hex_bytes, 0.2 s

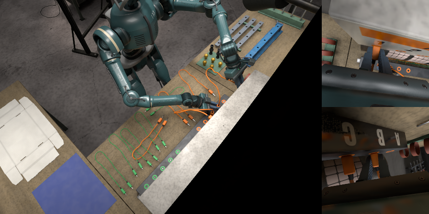R 234 1065 603, 86 50 2, -3 0 100, 15. L 322 868 608, 38 85 -36, -69 0 -73, 15. Base. Camera 1134, -8 86 50, 100 9 0

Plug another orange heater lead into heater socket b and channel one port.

7A67FB7C58037DD7F8FF0800800800800800800FEF800800800
